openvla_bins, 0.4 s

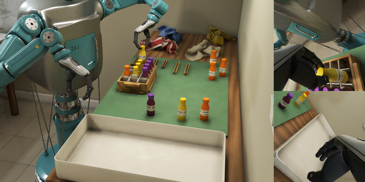R -213 14 1198, -8 97 22, 96 13 -26, 42, tips 15 18 124, 21 75 126, 4 75 126. L 31 -234 1729, 7 97 22, 94 -14 32, 18, tips 16 -31 124, 21 -65 125, 4 -63 125. Base. Camera 1560, 0 -89 -46

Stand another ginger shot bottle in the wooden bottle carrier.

128 128 128 128 128 128 112 128 128 128 128 128 128 128 128 128 128 160 145 128 128 128 8 128 128 128 128 128 128 128 128 128 128 128 128
